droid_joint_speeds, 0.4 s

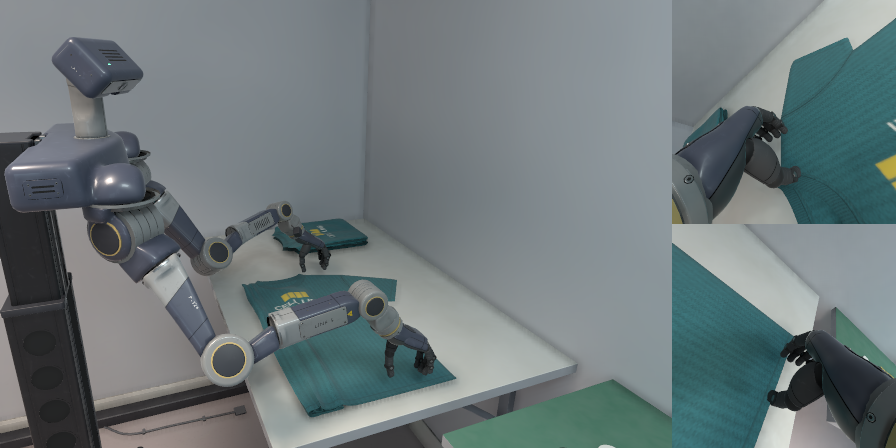R joints 40 44 -47 65 30 -61 2, 635 -315 852, 0 0 -100, 100 0 0, 57, tips 15 11 125, 21 83 125, 4 83 125, -13 83 122, -27 86 109. L joints -15 45 52 68 -13 -66 -35, 632 294 853, 0 0 -100, -100 0 0, 57, tips 15 -11 124, 21 -82 125, 4 -83 125, -13 -83 121, -28 -85 109. Torso joints 607. Base. Camera 121 -1114 1524, 37 87 -32, 92 -38 1

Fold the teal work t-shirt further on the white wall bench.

[0.00, 0.01, 0.00, 0.01, 0.00, -0.01, 0.01, 0.40, 0.000, 0.000, 0.000, 0.000, 0.000, 0.000, 0.000, 0.000, 0.000, 0.000, 0.000, 0.000, 0.000, 0.000, 0.000, -0.01, 0.01, 0.01, 0.02, -0.01, -0.02, 0.00, 0.40, 0.000, 0.000, 0.000, 0.000, 0.000, 0.000, 0.000, 0.000, 0.000, 0.000, 0.000, 0.000, 0.000, 0.000, 0.000, -0.027, 0.000, 0.000, 0.000]
